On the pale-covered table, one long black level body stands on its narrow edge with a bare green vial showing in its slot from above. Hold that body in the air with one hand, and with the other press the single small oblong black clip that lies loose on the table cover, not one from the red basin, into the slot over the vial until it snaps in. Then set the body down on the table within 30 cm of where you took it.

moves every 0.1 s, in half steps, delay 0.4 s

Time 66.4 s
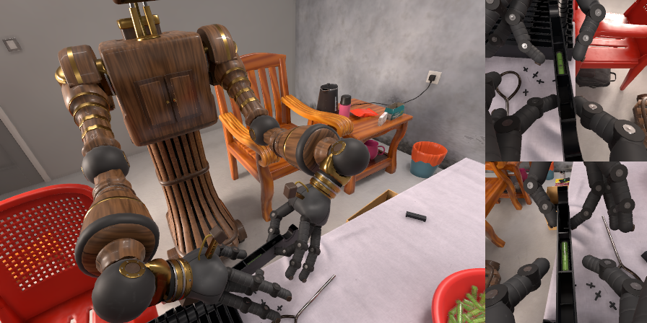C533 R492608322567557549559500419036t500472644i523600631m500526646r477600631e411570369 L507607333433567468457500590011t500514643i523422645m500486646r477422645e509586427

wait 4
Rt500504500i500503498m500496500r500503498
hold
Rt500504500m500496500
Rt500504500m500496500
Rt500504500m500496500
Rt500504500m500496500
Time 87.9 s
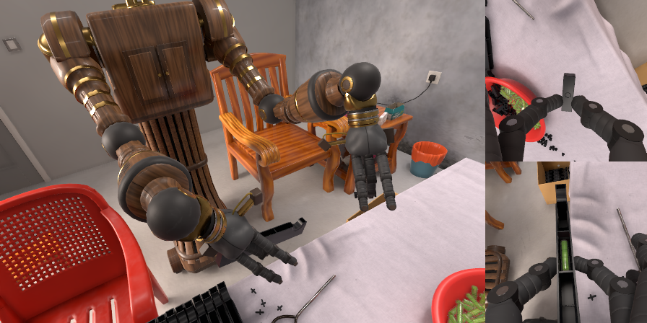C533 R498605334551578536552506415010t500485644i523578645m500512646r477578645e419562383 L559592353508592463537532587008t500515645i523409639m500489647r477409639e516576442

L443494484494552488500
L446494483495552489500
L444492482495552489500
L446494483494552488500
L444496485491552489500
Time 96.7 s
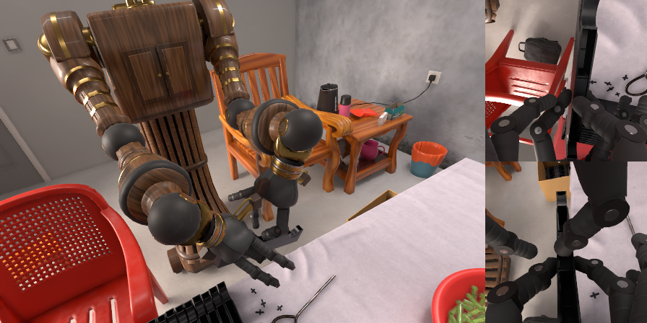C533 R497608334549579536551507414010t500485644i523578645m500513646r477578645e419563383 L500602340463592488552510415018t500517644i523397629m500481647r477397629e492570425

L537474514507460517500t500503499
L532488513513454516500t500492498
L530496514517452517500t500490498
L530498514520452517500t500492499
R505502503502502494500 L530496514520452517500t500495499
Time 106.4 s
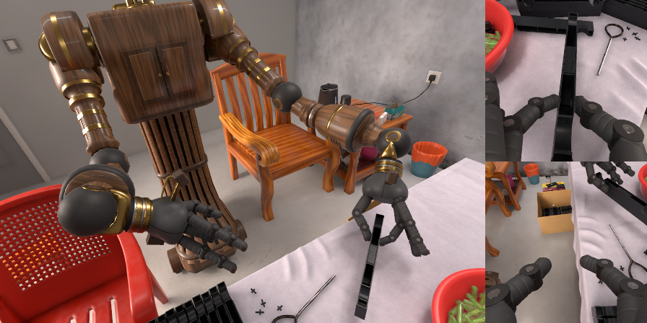C533 R479591337574557535546495411032t500474645i523602629m500524647r477602629e398582389 L562615339460557428413502550010t500514644i523416643m500486646r477420645e530566444

L498504499498498499500
L497512500497496498500
L499520502497496498500
L499524502495498497500
L498522499496498499500
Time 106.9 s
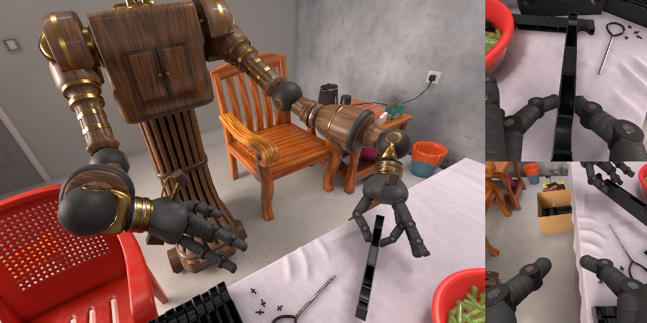C533 R479591337574557535546495411032t500474645i523602629m500524647r477602629e398582389 L562615338461557428413503549010t500514644i523416643m500486646r477420645e530567444

L498520499497498500500
L500516500498498499500
L499514502
L499510502
L500506500
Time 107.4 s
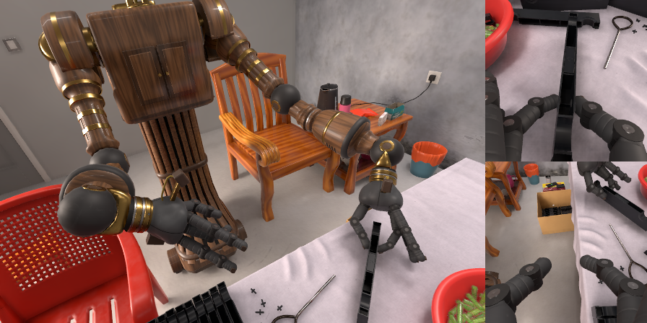C533 R479591337574557535546495411032t500474645i523602629m500524647r477602629e398582389 L562622338464556425412506547010t500514644i523416643m500486646r477420645e528568445

L500502500498500499500
hold
hold
Lt500482492i500496498m500531484r500501500
Lt500494498i500499499m500511496
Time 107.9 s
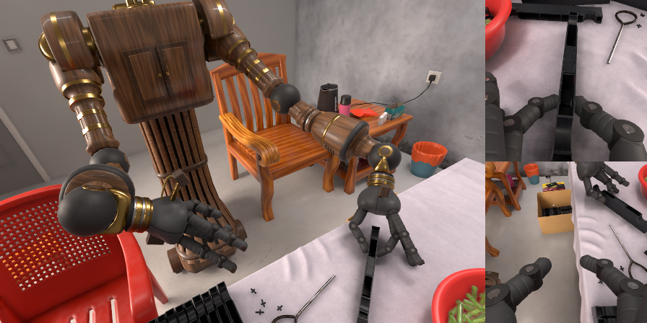C533 R479591337574557535546495411032t500474645i523602629m500524647r477602629e398582389 L562624338465555424412507546010t500514644i523416643m500486646r477420645e528568444

Lt500501500i500501500m500499500r500499500
Lt500502500i500501501m500498500r500499500
Lt500503500m500498500
Lt500504500m500497500
Lt500513500i500492494m500488499r500490494
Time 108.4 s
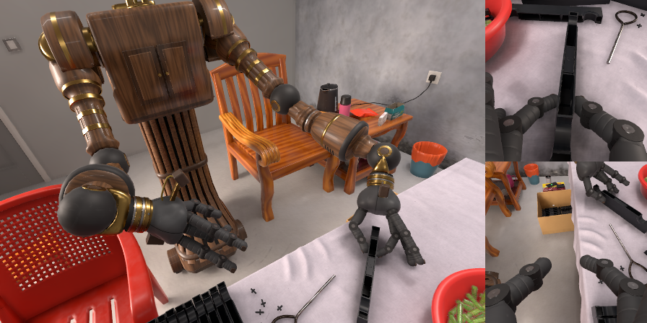C533 R479591337574557535546495411032t500474645i523602629m500524647r477602629e398582389 L562624338465555424412507546013t500515644i523416643m500485647r477421645e528568444

Li500487491m500490500r500488493
Lt500509501i500490493r500481487
Li500490492m500497500r500487491
L500494500i500493494r500490492
L504478505i500494495
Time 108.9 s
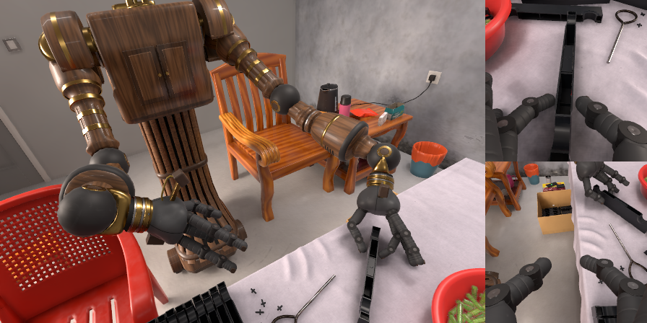C533 R479591337574557535546495411032t500474645i523602629m500524647r477602629e398582389 L562624338465555424412507546032t500525644i523409639m500475647r477413641e528568444

L507458515t500501500
L511436530
L515422545r500499499
L520422561i500500499
L523432568
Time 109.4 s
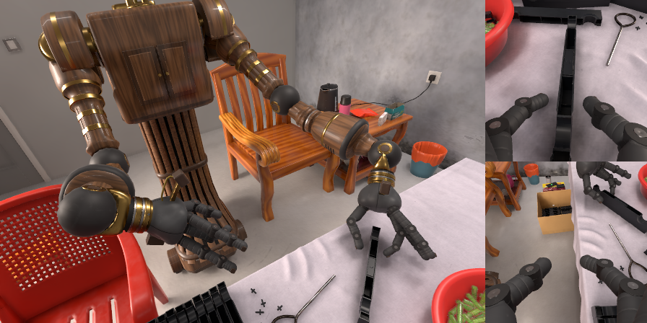C533 R479591337574557535546495411032t500474645i523602629m500524647r477602629e398582389 L563620340465555424411507546039t500529645i523398630m500472647r477398630e528571448

L521448564i500499499
L517462556
L513474544
L511482530
L506490516
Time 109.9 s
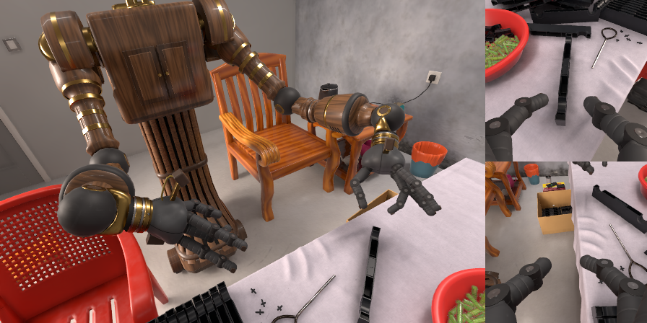C533 R479591337574557535546495411032t500474645i523602629m500524647r477602629e398582389 L568601355465555424411507546040t500529645i523398629m500472647r477397629e534577465

hold
hold
hold
hold
hold
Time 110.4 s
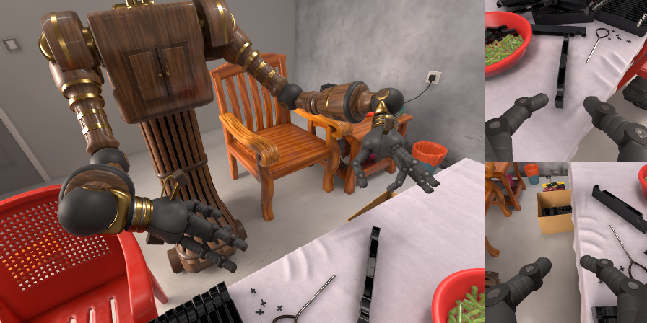C533 R479591337574557535546495411032t500474645i523602629m500524647r477602629e398582389 L571597363465555424411507546040t500529645i523397629m500472647r477397629e537577472

hold
hold
hold
hold
hold
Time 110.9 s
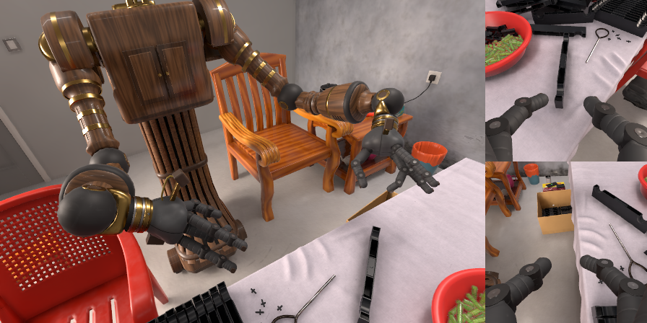C533 R479591337574557535546495411032t500474645i523602629m500524647r477602629e398582389 L571597363465555424412507546040t500529645i523397629m500472647r477397629e537577472

hold
hold
hold
hold
hold
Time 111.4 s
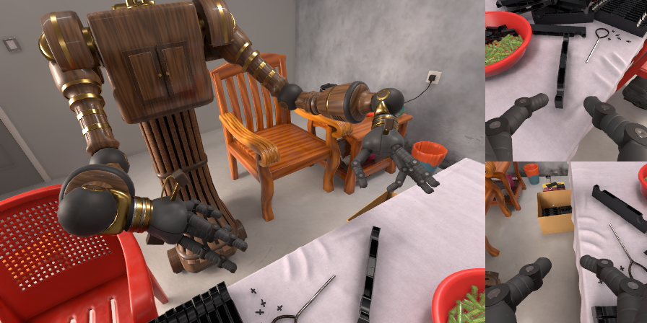C533 R479591337574557535546495411032t500474645i523602629m500524647r477602629e398582389 L571597363465555424412507546040t500529645i523397629m500472647r477397629e537577472

done
